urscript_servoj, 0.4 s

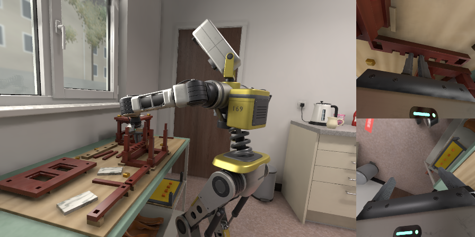R joints 100 87 -83 129 -78 103 -125, 299 -340 245, 0 0 -100, 20 98 0, 110. L joints 73 38 -87 72 85 -62 -21, 567 194 42, 18 -24 -95, 81 58 1, 13. Torso joints 380. Base. Camera -426 725 357, 74 -66 -13, -65 -75 5
servoj([1.7530, 1.5185, -1.4417, 2.2548, -1.3624, 1.8061, -2.1801]) # right
rq_move(0) # right
servoj([1.2689, 0.6558, -1.5134, 1.2521, 1.4856, -1.0887, -0.3750]) # left
rq_move(224) # left
set_torso([0.380])
set_base([0.000, 0.000, 0.0000])

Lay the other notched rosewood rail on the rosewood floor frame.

servoj([1.2683, 0.6699, -1.5219, 1.3488, 1.4494, -1.0923, -0.2826]) # left
rq_move(223) # left
set_base([0.000, 0.000, 0.0003])
